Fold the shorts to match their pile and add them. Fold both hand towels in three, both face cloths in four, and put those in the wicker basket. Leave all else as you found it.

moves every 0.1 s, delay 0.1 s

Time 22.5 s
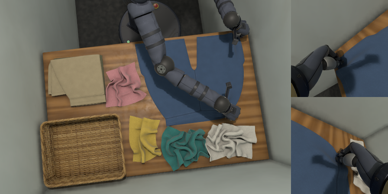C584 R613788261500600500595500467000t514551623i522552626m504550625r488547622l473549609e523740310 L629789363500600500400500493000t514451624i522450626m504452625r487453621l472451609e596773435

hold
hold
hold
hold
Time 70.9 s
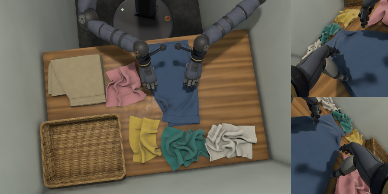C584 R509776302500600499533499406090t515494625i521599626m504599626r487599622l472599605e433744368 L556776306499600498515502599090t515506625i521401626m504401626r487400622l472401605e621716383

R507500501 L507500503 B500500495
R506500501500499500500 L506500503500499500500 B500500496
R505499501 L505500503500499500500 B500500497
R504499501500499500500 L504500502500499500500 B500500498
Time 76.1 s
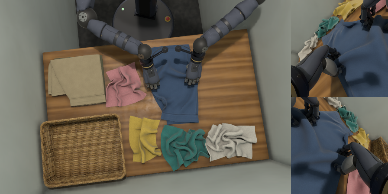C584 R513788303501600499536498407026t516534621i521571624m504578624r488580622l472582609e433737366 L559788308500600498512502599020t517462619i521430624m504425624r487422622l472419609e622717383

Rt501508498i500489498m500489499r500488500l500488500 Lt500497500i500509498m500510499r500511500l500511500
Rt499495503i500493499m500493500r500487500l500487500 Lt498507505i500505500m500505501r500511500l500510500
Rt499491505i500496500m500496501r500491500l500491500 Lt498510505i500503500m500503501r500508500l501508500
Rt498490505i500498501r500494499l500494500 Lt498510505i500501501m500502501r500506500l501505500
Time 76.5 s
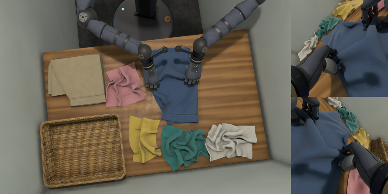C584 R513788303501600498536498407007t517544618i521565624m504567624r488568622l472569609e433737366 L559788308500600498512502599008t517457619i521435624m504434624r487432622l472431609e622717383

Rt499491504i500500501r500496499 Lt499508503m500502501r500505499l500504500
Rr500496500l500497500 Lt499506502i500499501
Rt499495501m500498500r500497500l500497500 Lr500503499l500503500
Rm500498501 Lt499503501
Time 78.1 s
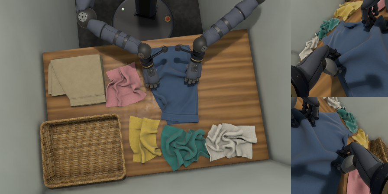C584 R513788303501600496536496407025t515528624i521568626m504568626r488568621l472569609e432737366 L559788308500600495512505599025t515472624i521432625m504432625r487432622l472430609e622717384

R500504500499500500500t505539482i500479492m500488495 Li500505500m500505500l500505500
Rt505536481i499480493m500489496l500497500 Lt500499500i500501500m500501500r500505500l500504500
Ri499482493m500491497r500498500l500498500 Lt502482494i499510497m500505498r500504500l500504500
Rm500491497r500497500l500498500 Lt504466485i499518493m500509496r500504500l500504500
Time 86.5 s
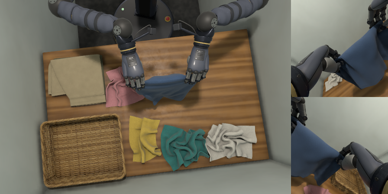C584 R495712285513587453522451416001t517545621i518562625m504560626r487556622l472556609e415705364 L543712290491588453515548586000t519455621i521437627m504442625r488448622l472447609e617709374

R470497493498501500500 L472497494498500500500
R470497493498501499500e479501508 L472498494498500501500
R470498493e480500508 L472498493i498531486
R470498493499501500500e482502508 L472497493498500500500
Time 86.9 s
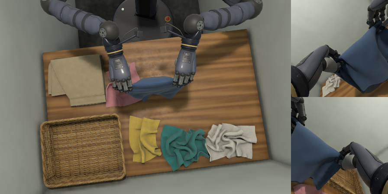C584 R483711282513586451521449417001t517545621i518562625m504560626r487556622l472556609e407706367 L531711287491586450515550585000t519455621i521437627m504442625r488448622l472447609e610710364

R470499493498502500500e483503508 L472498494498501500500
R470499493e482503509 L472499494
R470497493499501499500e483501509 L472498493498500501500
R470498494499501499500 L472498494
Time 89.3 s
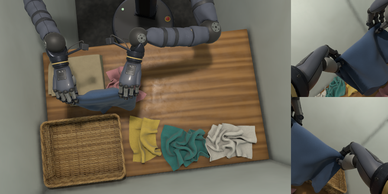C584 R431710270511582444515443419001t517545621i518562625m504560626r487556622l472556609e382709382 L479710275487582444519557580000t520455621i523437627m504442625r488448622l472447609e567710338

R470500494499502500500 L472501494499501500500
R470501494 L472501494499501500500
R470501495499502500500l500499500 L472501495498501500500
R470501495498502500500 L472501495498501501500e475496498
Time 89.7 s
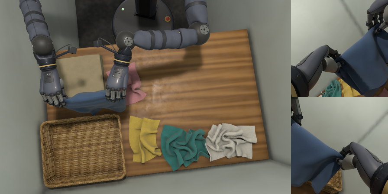C584 R418711267510581443514442420001t518545621i518562625m504560626r488555622l472556609e380710384 L467710272486581444519558579000t520455621i523437627m504442625r488448622l472447609e555710336

R470501495 L472501495e475494499
R471501495499502500500 L472501495498501501500
R471501494 L472502495
R471503494499502500500 L472503495499501500500
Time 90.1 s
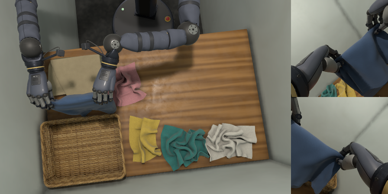C584 R406711265508581441512441420001t518545621i518562625m504560626r488555622l472555609e378710386 L454711270485580442520560578000t520455621i523437627m504442625r488448622l472447609e544708336

R471502495498502499500 L472502495499501500500
R470502495 L472502495
R470502495499502500500 L472502496498501501500
R472502495 L473502496
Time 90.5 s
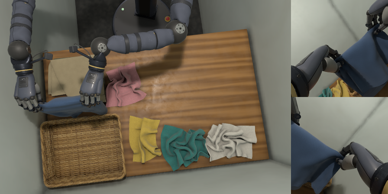C584 R394713262508580440510439421001t518545621i518562625m504560626r488555622l472555609e378711386 L442712267484580442521560577000t520455621i523437627m504442625r488448622l472447609e532708337

R477501497499501500500e500497499 L479502496i497531486e479497505
R484501498499501500500e499496502 L485501497499501500500e486492504
R491499499e500499499 L493500499e495493501
hold
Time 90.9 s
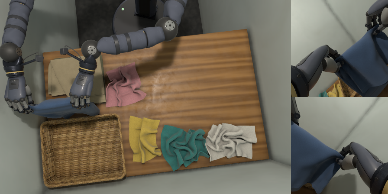C584 R385714261507579439509439421001t518545621i518562625m504560626r488555622l472555609e378710386 L433713265483579441522561576000t520454621i521437627m504443625r488448622l472447609e523707340

hold
hold
hold
hold
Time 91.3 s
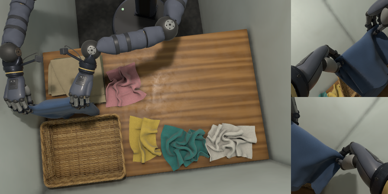C584 R385714260507579439509439421001t518545621i518562625m504560626r488555622l472555609e379711385 L433713265483579441522561576000t520454621i521437627m504443625r488448622l472447609e522706340

hold
hold
hold
hold
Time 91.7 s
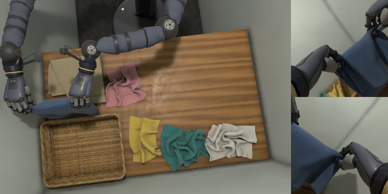C584 R385714260507579439509439421001t518545621i518562625m504560626r488555622l472555609e379711385 L433713265483579441522561576000t520454621i521437627m504443625r488448622l472447609e522706340

hold
hold
hold
hold
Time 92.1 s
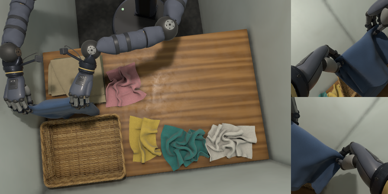C584 R385714260507579439509439421001t518545621i518562625m504560626r488555622l472555609e379711385 L433713265483579441522561576000t520454621i521437627m504443625r488448622l472447609e522706340

hold
hold
hold
hold
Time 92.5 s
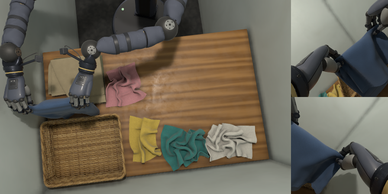C584 R385714260507579439509439421001t518545621i518562625m504560626r488555622l472555609e379711385 L433713265483579441522561576000t520454621i521437627m504443625r488448622l472447609e522706340

R499504502499501500500 L501504502
R499509503 L501510503499499501500
R498515506498500500500 L501516506498499501500
R498519509498500500500 L501519509498500501500
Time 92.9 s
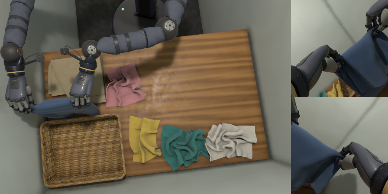C584 R385716261507578438508438422001t518545621i518562625m504560626r488555622l472555609e378712386 L433716266483578440521562575000t520454621i521437627m504443625r488448622l472447609e522707340

R498521511498500500500 L501520510498500500500
R498520512498500500500 L502520511498500500500
R498519513498500499500 L501520513498499501500
R497518514498501499500 L501520514498499501500
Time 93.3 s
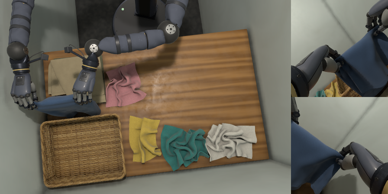C584 R384725266507576436509436424001t518545621i518562625m504560626r488555622l472555609e374718392 L433725271482577438521564573000t520454621i521437627m504442625r488448622l472447609e525713339

R497518515 L500519514e504509500
R497518515499500500500i501474489 L500518515499500500500
R497517516499500500500 L501517516499500500500
R498516517498500500500 L501518516499500500500
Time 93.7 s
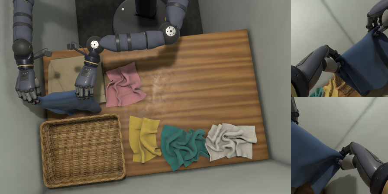C584 R383733272507575434508434425001t519545622i521561626m504560626r488555622l472555609e369722399 L432733277482575437521566572000t520454621i521437627m504442625r488448622l472447609e526718339

R499516517t501534478 L500517516498500501500
R499516517498500499500r500498500 L499517518498500501500
R499515518498500499500 L499515518
R499515519498500500500 L499515518498500500500
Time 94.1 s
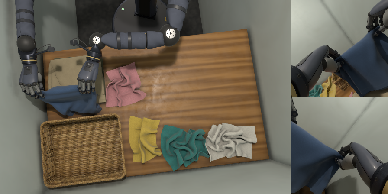C584 R383740279507573432508432427001t521545622i524561626m504559626r487555622l472555609e366727406 L431740284481573435520568571000t520454621i521437627m504443625r488448622l472447609e527723340

R498514519498500500500 L498514519e499508502
R498514519498500499500 L498514519498499501500e498506502
R499514519 L499513519e498508503
R499514519498500500500 L499513519499500501500
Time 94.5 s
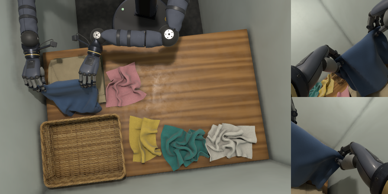C584 R382746286507571430507430429000t521545622i524561626m504559626r487554622l472555609e364732415 L431746292481571432519570569000t520454621i521437627m504442625r488448622l472447609e526727341

R499513519498500500500 L499513519498500500500
R499514520 L499513519498500500500
R498513519498500499500 L499514519
R498514519 L498514519498500501500
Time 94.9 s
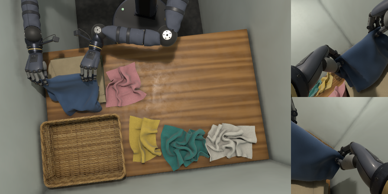C584 R381752295507570429507429430000t521545622i524561626m504559626r487554622l472555609e363737423 L430751300480570431519572567000t520454621i521437627m504442625r488448622l472447609e526732342

R499514519498500500500 L498514519
R499514519498500500500 L499514518498500501500
R499515518498500500500 L499514518498500500500
R499515518497500500500 L499514518498500501500e496520509
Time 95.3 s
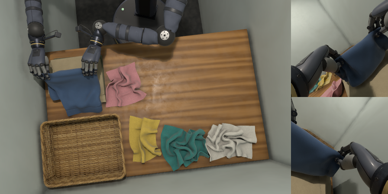C584 R380758302507568427507426433000t521545622i524561626m504559626r487554622l472555609e363742431 L429758307480567429519574565000t520454621i521437627m504442625r488448622l472447609e524737345

R498515518497500499500 L499515518498500501500e497526513
R499515518 L499515518498500501500e498526514
R499514518498500500500 L499514518497500501500e497521513
R499516518497500500500 L499515518e497520513
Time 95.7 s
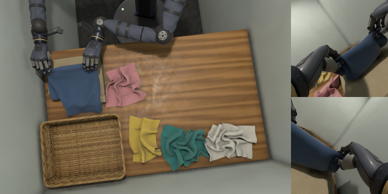C584 R379764310508565425507424435000t521545622i524561626m504559626r487554622l472555609e365747440 L428764315479565427518576563000t520454621i521437627m504442625r488448622l472447609e523746349

R499515518 L499515518498499500500e497521515
R499515518498500499500 L499515518497499501500e497519514
R498515518497500499500 L499515518497500501500e498519515
R498515517 L499514517498500501500e499520517
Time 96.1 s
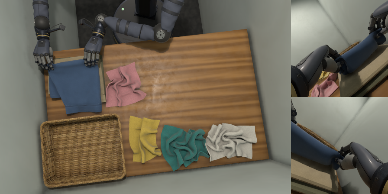C584 R378770317508562422506422438000t521545622i524561626m504559626r487554622l472555609e367751447 L427771323479562425517578560000t520454621i521436627m504442625r488448622l472447609e521755355

R499512514498500500500 L499512514498500501500e499518516
R500509511 L499509510e500513512
R500505506 L500504505r500501500
L500501502
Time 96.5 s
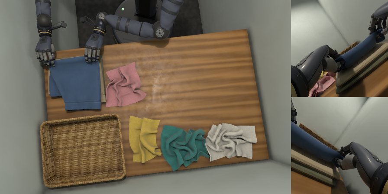C584 R378775323508561421506420440000t521545622i524561626m504559626r487554622l472555609e369753453 L427775328478560423516580558000t520454621i521436627m504442625r488448622l472447609e521762362

hold
hold
hold
R501500501 L501500502
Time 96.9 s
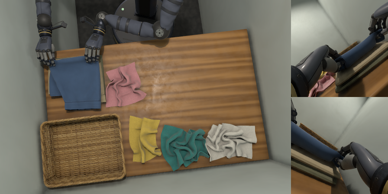C584 R378775323508561421506420440000t521545622i524561626m504559626r487554622l472555609e369753453 L427775328478560423516580558000t520454621i521436627m504442625r488449622l472447609e521762362

R501502502499500500500 L501501503
R501503503 L502503506499499500500
R502504504499499500500 L502504508e500509509
R502504505 L502504508499499500500e500512512
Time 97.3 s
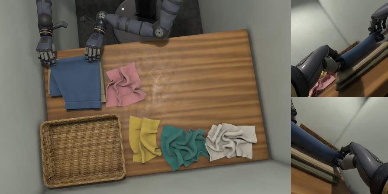C584 R378776324508560420506420441000t521545622i524561626m504559626r487554622l472555609e370754454 L427776329479560423516580557000t520454621i521436627m504442625r488449622l472447609e521763363

R502504505 L502504508500498500500e500510511
R503503505 L502504508e499507508
R503504504499499500500 L502504508499499501500
R502504503 L502503507
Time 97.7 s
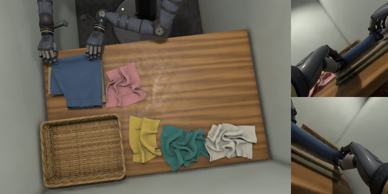C584 R379778326509559420507419441000t521545622i524561626m504559626r487554622l472555609e370754455 L428778332480559422515580557000t520454621i521437627m504442625r488449622l472447609e521767367

R501503502 L501502505
R501501502 L500501503500499500500
hold
hold
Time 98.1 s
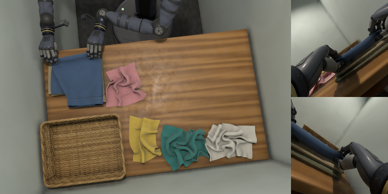C584 R380779326510559420508419442000t521545622i524561626m504559626r487554622l472555609e370754456 L428779334481559421514581557000t520454621i521437627m504442625r488449622l472447609e520768368

R500500500 L501500501
Rt500534479 Lt502467479
R500499500t498526486i495479492m500489495r500500499l500501500 L501499501t500476487i499526490m501511495r500499499l500498500
R500498501t495506498i496490497m500496498r500504499l500505500 L500498502t497496498i500513495m501503498r500494500l500494500
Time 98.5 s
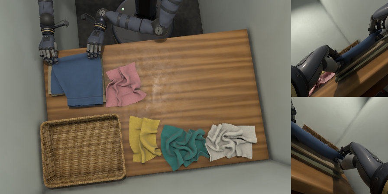C584 R380779326510559420508419442000t521545622i524561626m504559626r487554622l472555609e370754456 L428779334481559421514581557000t520454621i520436627m504442625r488448622l472447609e520768368

Rt494491502i498498499m500501499r500506499l500507500 Lt496511503i502505498m500498500r500492499l500493500
R499498501t495488502i501499499m501503500r500507500l500507500 L501498501t495513503i503503499m500497500r500492500l500492500
Rt495486502i501502500m500504500r500506500l500506500 L501498501t494515502i502499499m500495500r500493500l500493500
R500498500t497489501i500503500m500504500 L501498501i501499499r500496500
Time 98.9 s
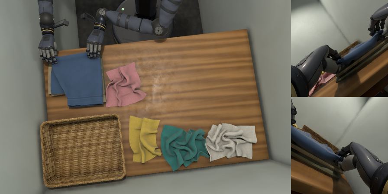C584 R380778327510559420508419442011t516535624i521560625m504561625r487561622l472562609e370754456 L428778335481559421514581557011t516465624i521439626m504440626r488440621l473439609e520768369

R500498501t499492500i500505500m500505500r500505500l500505500 L501498501t497511500i501494500m500495500r500495500l500494500
R500497501t500498500m500503500r500503500 L500498500t500504500i500496500m500497500
Rt501498500i500505500m500504500r500505500l500506500 L500498500t500506500i499494501m500495500r500494500l500494500
R500498500i500504500m500503500r500504500 L500498501t501505500i499496500
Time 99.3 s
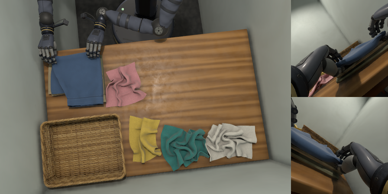C584 R380778327510559420508419442025t514526625i521565625m504566625r487566622l472568609e370754457 L428778335481559421514581557025t514474624i522435625m504435625r488435622l472433609e520768368

R501498501t501496500i500505500m500505500r500506500l500506500 Lt501507500i500495500m500494500r500494500l500494500
R501498501t500497500i500503500m500503500r500503500l500503500 L500498501t501504500m500496500l500496500
R500498501t500494500i500506500m500506500r500505500l500505500 Lt501507500i500495500m500494500r500494500l500494500
Rt500496500i500504500m500504500 L500498500t500503500i500496500r500496500
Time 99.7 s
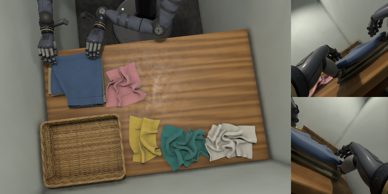C584 R380777327510559420507419442033t515523625i521570625m504571625r487571622l472573609e370753457 L428777335481559421514581557036t515480624i521429625m504429625r488428622l472427609e520768368

R500499500 Lt500501500
Lt500498500
hold
hold
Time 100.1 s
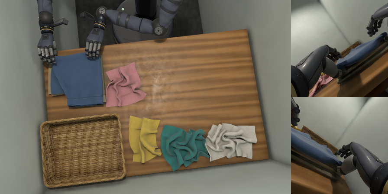C584 R380777327510559420507419442040t515520625i521574625m504574625r487574622l472576609e370753457 L428776335481559421514581557041t515482624i521426625m504425625r488425622l472423609e520768368

hold
R500500503 L501500503
R499500506 L501500505501501500500
R499500509501500500500 L501500508
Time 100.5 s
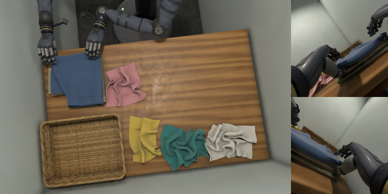C584 R380777328510559420507419442040t515520625i521574625m504574625r487574622l472576609e370753458 L428777336481559421514581557041t515481624i521426625m504425625r488425622l472423609e520768368

R499499511 L501499509502501499500
R499499512501501500500 L501499511
R498499512501501500500 L502499511502501500500
R499499512 L502499511502501500500e502506506
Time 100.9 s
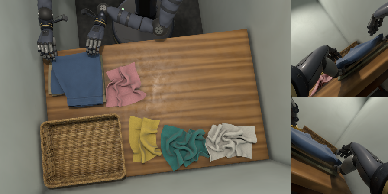C584 R379776333509560420507420441040t515520625i521574625m504574625r487574622l472576609e370751462 L429776340480561423516579559041t515481624i521426625m504425625r488425622l472423609e521769369

R500498512501500500500 L503498510503501499500
R503497510503501500500 L505497510504501499500
R505494507506501500500 L507494510505502498500
R507486504509500501500 L509486509508502498500
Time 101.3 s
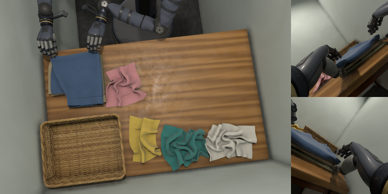C584 R379776338508563422506422438040t515520625i521574625m504574625r487574622l472576609e370749467 L430776345479565427518576563041t515481624i521426625m504425625r488425622l472423609e522771371

R508476502512500502500 L510477507510502497500
R508471502512500502500 L509471505510502497500e498493494
R507470502510500501500 L507470504508501497500e494491492
R505475501508500500500 L505475503506501498500e493488489
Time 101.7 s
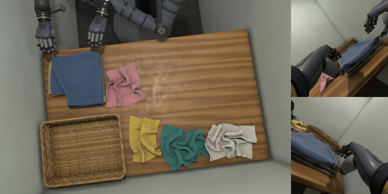C584 R382766339507574434508433426040t515520625i521574625m504574625r487574622l472576609e366741468 L434766348480575437523566572041t515481624i521426625m504425625r488425622l472423609e523770370

R504482500505500500500 L504483502504501499500e494486486
R503491500503500501500 L502491500502500499500e497490490
R501497500 L501497500
hold
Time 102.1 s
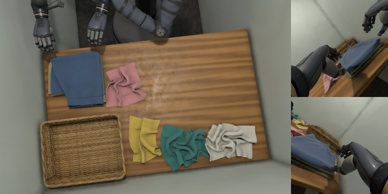C584 R384760340506579439508439421040t515520625i521574625m504574625r487574622l472576609e363734466 L436760349481579441524562575041t515481624i521426625m504425625r488425622l472423609e521765365

hold
R507496497501500500500t500497500i500503500m500503500r500503500l500503500 L507497495502498500500t500504500i500496500m500496500r500496500l500496500e503494492
R515491493503500500500t500490500i500510500m500510500r500510500l501510500 L516493489505497499500t500510500i500490500m500490500r500490500l501492500e507486483
R523486490505500501500 L525491481507495499500e514485480
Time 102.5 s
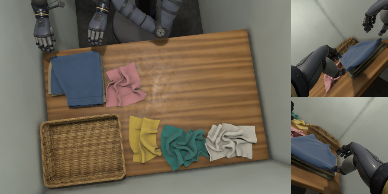C584 R386759339506580440508440421042t515518625i521576625m504576625r487576622l472578609e362734465 L437759348482580442523560576044t515483624i521424625m504423626r488423622l472421610e521764364

R529485489507500501500 L531491475508494498500l500495500e519490484
R530485489507500500500l500502500 L533492472508494498500l500497500e523496489
R528487490506499500500 L533494472507494498500e524498491
R526490491505499501500 L533496471507494499500e525498492
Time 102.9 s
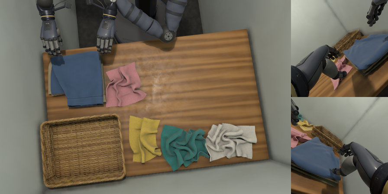C584 R397753335505585448508448415059t515510625i521584625m504584625r487584622l473587609e361736455 L451755337488586451518550584060t515491624i521416625m504416625r487415622l473413609e529760357

R524492492505500501500 L532497470507495499500e526498493
R524494492505500500500 L532498469506495498500e526497494
R524496492505500500500 L533499470506495498500e526497495
R523497493505500501500 L532499470506494499500e525497496
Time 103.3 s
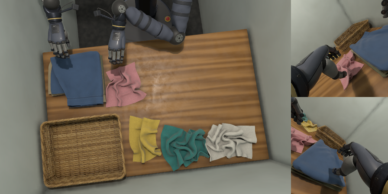C584 R408750331505589455509454411059t515510625i521584625m504584625r487584622l473587609e363743442 L465755325494591459512541590060t515491624i521416625m504415625r487415622l473413609e540759354

R523498493505499501500 L531500470505494500500e524497497
R522499494504499501500 L531501469504493500500e522497497
R520500494504499500500 L531502469504492500500e521497498
R519499495504500500500 L531503468504492501500
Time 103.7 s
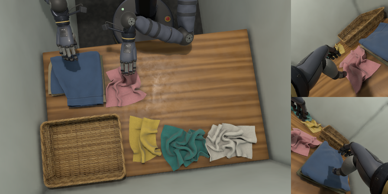C584 R417750329504592461510461409059t515510625i521584625m504584625r487584622l473587609e367748429 L479755312498594466503534594060t515491624i521416625m504415625r487415622l473413609e550757352

R518499495504500500500 L530504468504492501500
R518500495504499501500 L530505469504493500500
R517500495503499501500 L530505468504493500500
R517500496503499500500 L530506468503493500500
